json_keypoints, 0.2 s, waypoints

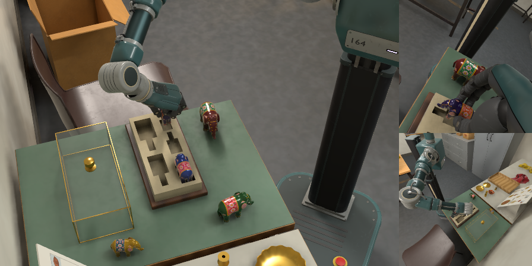R 292 -427 88, -14 -10 -99, -67 74 2, 17, tips 15 30 124, 24 62 125, 6 63 125, -10 42 56, -22 41 51. Base. Camera 1125 87 1079, -60 -30 -74, -45 90 0
{"arm": {"points": [308.8, -415.3, 206.3, 304.3, -440.6, 87.6, 279.4, -413.2, 88.5], "thumb": [14.9, 30.2, 124.0], "index": [23.6, 61.9, 125.4], "middle": [6.1, 62.6, 124.9], "ring": [-10.0, 42.1, 56.3], "little": [-21.8, 41.3, 51.1]}, "base": [0.0, 0.0, 0.000]}

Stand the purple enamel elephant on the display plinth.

{"arm": {"points": [312.4, -416.9, 202.9, 302.8, -435.1, 84.2, 287.6, -418.7, 85.0], "thumb": [16.0, 41.1, 121.1], "index": [22.7, 55.6, 123.6], "middle": [5.6, 57.5, 123.1], "ring": [-10.3, 42.0, 56.5], "little": [-21.0, 40.5, 51.7]}}
